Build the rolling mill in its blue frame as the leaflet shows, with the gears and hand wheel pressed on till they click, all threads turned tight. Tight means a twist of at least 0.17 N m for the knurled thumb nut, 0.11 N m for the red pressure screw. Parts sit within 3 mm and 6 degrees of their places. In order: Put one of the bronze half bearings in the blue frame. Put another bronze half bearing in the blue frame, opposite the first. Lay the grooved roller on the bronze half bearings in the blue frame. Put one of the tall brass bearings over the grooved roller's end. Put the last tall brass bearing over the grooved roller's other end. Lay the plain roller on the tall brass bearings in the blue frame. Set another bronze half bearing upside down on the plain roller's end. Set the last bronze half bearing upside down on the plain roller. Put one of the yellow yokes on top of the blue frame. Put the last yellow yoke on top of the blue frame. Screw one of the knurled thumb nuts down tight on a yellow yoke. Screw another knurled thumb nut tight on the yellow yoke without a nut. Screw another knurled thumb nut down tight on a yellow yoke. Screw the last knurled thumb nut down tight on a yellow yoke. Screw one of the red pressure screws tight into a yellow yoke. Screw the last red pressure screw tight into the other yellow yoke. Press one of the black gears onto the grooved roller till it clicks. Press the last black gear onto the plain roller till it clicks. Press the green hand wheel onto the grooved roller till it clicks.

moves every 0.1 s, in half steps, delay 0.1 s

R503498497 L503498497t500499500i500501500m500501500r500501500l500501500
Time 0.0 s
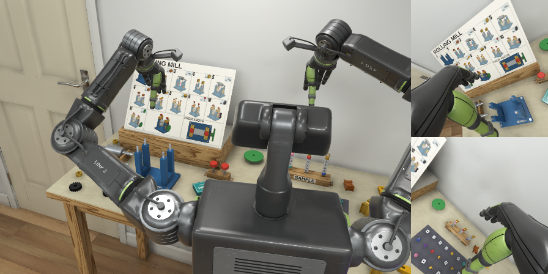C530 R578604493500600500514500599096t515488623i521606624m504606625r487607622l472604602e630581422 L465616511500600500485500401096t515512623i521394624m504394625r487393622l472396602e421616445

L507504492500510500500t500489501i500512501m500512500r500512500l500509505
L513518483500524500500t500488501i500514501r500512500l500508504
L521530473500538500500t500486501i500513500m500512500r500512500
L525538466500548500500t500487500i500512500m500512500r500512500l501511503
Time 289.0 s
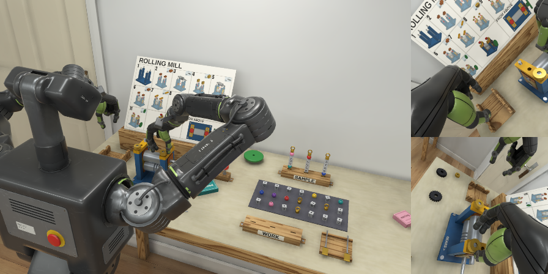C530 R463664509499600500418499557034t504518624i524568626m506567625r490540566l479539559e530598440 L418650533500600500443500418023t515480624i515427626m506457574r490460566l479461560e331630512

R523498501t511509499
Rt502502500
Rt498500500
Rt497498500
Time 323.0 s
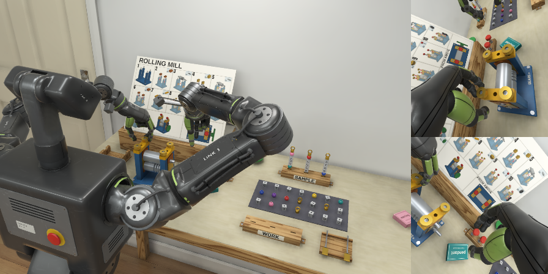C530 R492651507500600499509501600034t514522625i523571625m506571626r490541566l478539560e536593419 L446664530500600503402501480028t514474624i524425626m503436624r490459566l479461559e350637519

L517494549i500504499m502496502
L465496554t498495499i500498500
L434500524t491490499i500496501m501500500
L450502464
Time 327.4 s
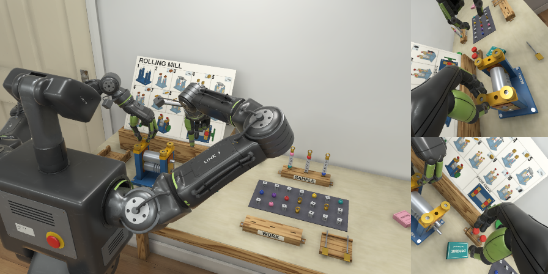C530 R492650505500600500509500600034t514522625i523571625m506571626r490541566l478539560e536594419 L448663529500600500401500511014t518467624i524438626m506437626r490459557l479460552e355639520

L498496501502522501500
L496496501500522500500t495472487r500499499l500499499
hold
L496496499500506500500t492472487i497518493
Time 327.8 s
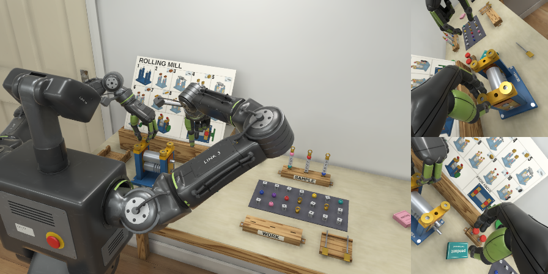C530 R492650505500600500509500600034t514522625i523571625m506571626r490541566l478539560e536594419 L449663530500600501404500526014t521466624i524437626m506438625r490458556l478459551e357640520

hold
hold
L496496499500510500500
L496496499500520500500t490472487
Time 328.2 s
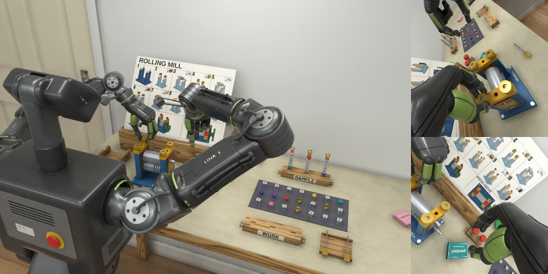C530 R492650505500600500509500600034t514522625i523571625m506571626r490541566l478539560e536594419 L449663530500600501404500528014t521466624i525437626m506438625r490457555l478458550e358640520

L496496499500524500500
L496496499502522501500
L496496499502516501500
L496496499500508500500t489472487m500513494
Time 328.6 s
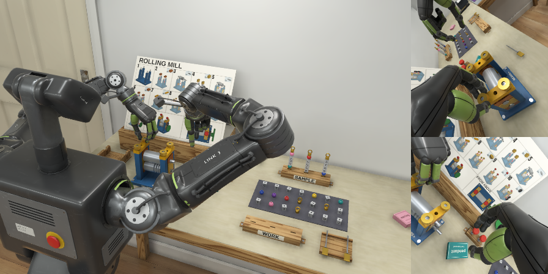C530 R492650505500600500509500600034t514522625i523571625m506571626r490541566l478539560e536594419 L449663530500600501409500541014t520466624i525437626m506438625r490457555l478458550e361641520

hold
Lt488472487
L496496499500500500500t495480492i497514495m500510495e502494501
L496496499500494500500t496493498i499505499m500504499e494488500
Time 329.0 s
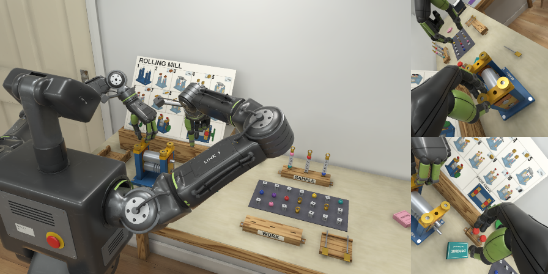C530 R492650505500600500509500600034t514522625i523571625m506571626r490541566l478539560e536594419 L449663530500600501410500544013t520466624i525437626m506438625r490457555l478458550e361641520

L499496498500488500500t500501500i500499500m500499500e492492500
L499496498500484500500t500503500i500497500m500497500
L499494496500482500500t499505500i500495500m500495500
L499496496500480500500t496510500i499491499m500491499r500501504l500502504
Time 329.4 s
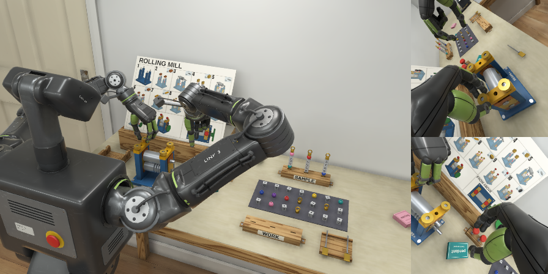C530 R492650505500600500509500600034t514522625i523571625m506571626r490541566l478539560e536593419 L449663530500600501407500536018t521469624i526435626m506436626r490457555l478458550e359639520

L501494498500482500500t495508500i498494499m500493499l500501503
L501486498500490500500m500497500r500502507l501502505
L499476498i499500500r500501503l501501502
L499466498r500500502l500500502
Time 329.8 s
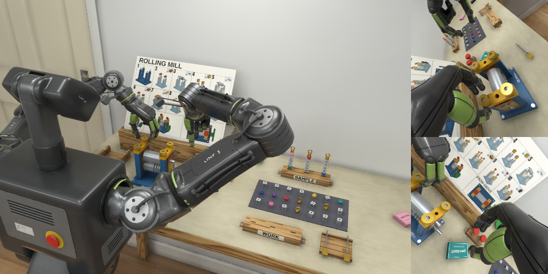C530 R492650505500600500509500600034t514522625i523571625m506571626r490541566l478539560e536593419 L449661530500600501403500525034t516477624i524428625m506428625r490459560l478460554e358638520

L500460500r500500502l500500502
L498460499t499500501r500500503
L499462498
L499476498r500500502l500500502
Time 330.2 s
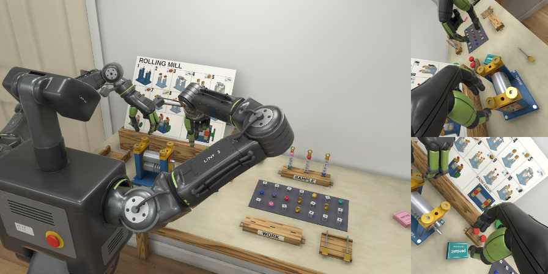C530 R492650505500600500509500600034t514522625i523571625m506571626r490541566l478539560e536593419 L449654530500600501403500525034t516478624i524428625m506429625r490459564l478460557e359635520

hold
L498498499
Ll501500501
L497498495500498500500
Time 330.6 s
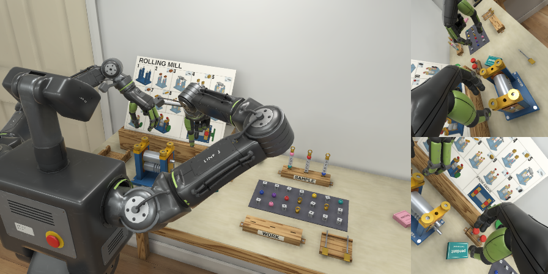C530 R492650505500600500509500600034t514522625i523571625m506571626r490541566l478539560e536593419 L449651530500600501403500525034t515478625i524428625m506429625r490459566l478460559e360633520

L490504478500492500500
L482508461501486498500
L478510456501484498500
L480508461500484500500e468496495
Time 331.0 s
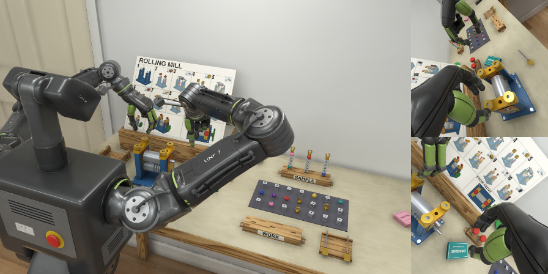C530 R492650505500600500509500600034t514522625i523571625m506571626r490541566l478539560e536593419 L447652526500600501402500520034t515478625i524428625m506429625r490459566l479460559e356634520

L483508466498486499500
L488508471498490499500
L493504483500494500500
L496500493
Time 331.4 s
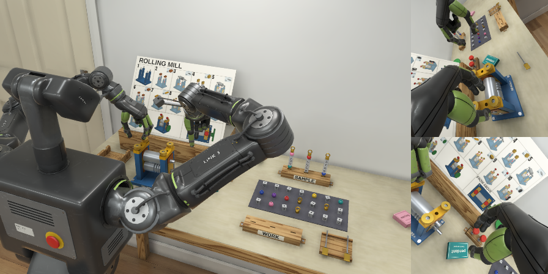C530 R492650505500600500509500600034t514522625i523571625m506571626r490541566l478539560e536594419 L444655518501600501400501510034t515478625i524428625m506429625r490459566l479460559e350634519

hold
hold
L499516498
L499532496498502499500
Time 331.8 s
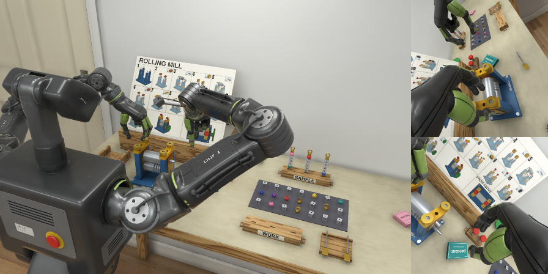C530 R492650505500600500509500600034t514522625i523571625m506571626r490541566l478539560e536594419 L444655518500600501400500509034t515478625i524428625m506429625r490459566l479460559e349634519

L499534496
L499526496
L499518496
L499514496
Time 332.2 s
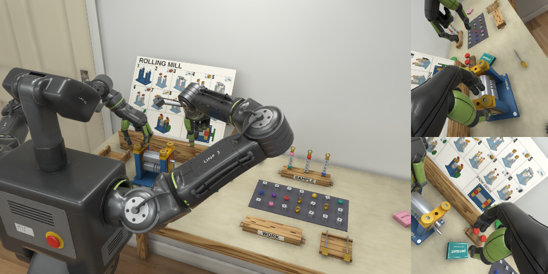C530 R492650505500600500509500600034t514522625i523571625m506571626r490541566l478539560e536594419 L444661517501600500400501510034t515478625i524428625m506429625r490459566l479460559e349638519

hold
hold
hold
L494498498502502501500t500493500i500504501m500505500
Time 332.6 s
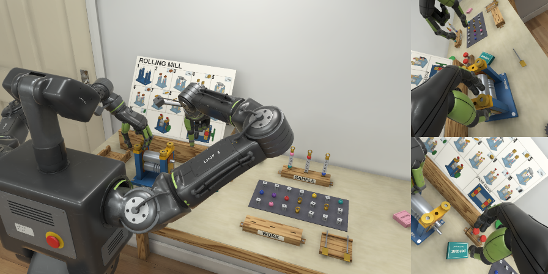C530 R492650505500600500509500600034t514522625i523571625m506571626r490541566l478539560e536594419 L444663517501600500400501510034t515478625i524428625m506429625r490459566l479460559e348639518

L492498498
Lt500494500i500505500m500505500
Lt500494500i500507500m500505500
Lt500495500i500507500m500501500
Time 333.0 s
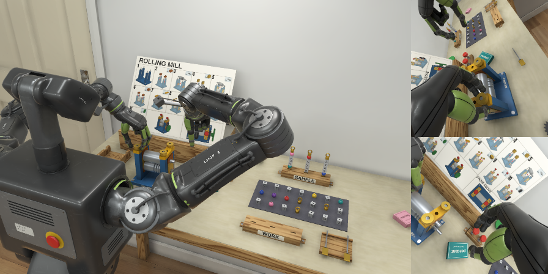C530 R492650505500600500509500600034t514522625i523571625m506571626r490541566l478539560e536594419 L443663517500600501401500510023t515471625i524433626m506433626r490459566l479460559e348639518

Lt500494499i500501499
Lt500494498i499505498m500504498
L496500499501502498500t501482494i498511497m500511496r500500498l500500498
L498500499501512498500t503472488i497518494m500516493r500500497
L498498499500522500500t504469486i497519494m499517493l500500497
